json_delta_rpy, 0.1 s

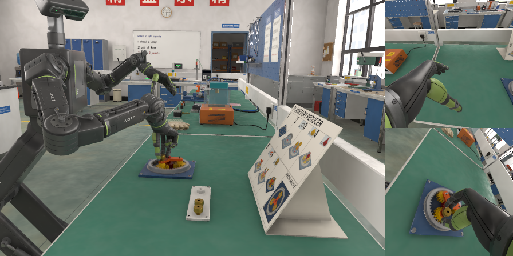R 421 -202 67, 0 0 -100, 46 89 0, 30, tips 15 24 124, 24 69 125, 6 70 126, -9 40 64, -21 39 59. L 437 272 254, 12 -53 -84, -98 -22 -1, 96, tips 15 12 123, 21 -106 124, 4 -106 125, -13 -107 122, -28 -104 102. Base. Camera 399 -1332 399, 11 97 -20, 99 -11 2

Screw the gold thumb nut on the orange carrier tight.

{"right": {"rotation": {"roll": -0.3, "pitch": -0.2, "yaw": 12.2}, "grip": 0.30, "index": {"index_x": 0.0, "index_y": -1.7, "index_z": -0.1}, "middle": {"middle_x": 0.0, "middle_y": -2.1, "middle_z": -1.0}}, "left": {"position": {"x": 0.3, "y": 0.1, "z": -0.1}}}
